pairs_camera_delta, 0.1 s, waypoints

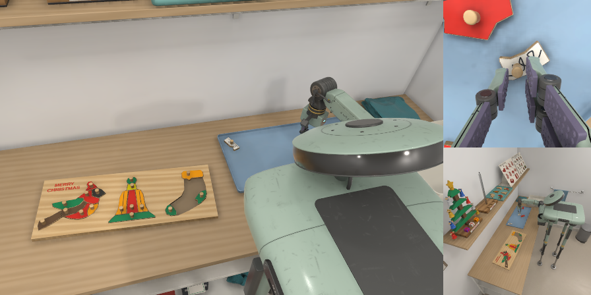R 342 -37 1353, -6 69 72, -74 -51 43, 19. Base. Camera 976, 6 -70 -72

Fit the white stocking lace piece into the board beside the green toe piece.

position x=-1 y=+9 z=+9 rotation rx=+0.0 ry=-0.1 rz=-0.2 | base forward=+0 left=+0 turn_left=+0.0
